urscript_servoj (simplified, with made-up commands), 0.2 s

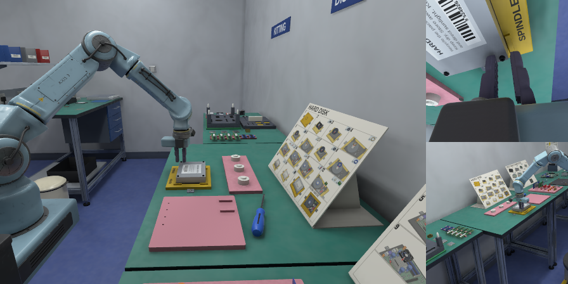R joints 27 48 -33 96 20 54 99, 424 -407 873, 0 -1 -100, 15 99 -1, 16. Torso joints 506. Base. Camera -508 -496 1219, 96 -3 -29, -3 -100 0
servoj([0.4649, 0.8347, -0.5802, 1.6820, 0.3489, 0.9341, 1.7305])
rq_move(198)
set_torso([0.506])
set_base([0.000, 0.000, 0.0000])

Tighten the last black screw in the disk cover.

servoj([0.5471, 0.8034, -0.4429, 1.6695, 0.2262, 0.8926, 1.3563])
